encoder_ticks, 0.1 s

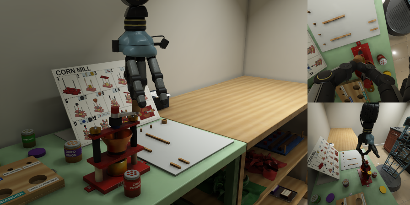R joints 49 57 45 109 -64 42 -101, 664 -155 232, 2 -1 -100, -73 68 -1, 0, tips 0 -15 176, 30 117 164, 0 3 175, -30 119 162. Torso joints 810. Camera 320 546 431, 37 -89 -28, -92 -38 -1
2604,2700,2566,3294,1325,2527,895,0,0,-15,176,30,117,164,0,3,175,-30,119,162,810

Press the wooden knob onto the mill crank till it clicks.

2611,2700,2578,3293,1332,2541,888,0,0,-9,174,30,117,163,0,-2,175,-30,121,161,810
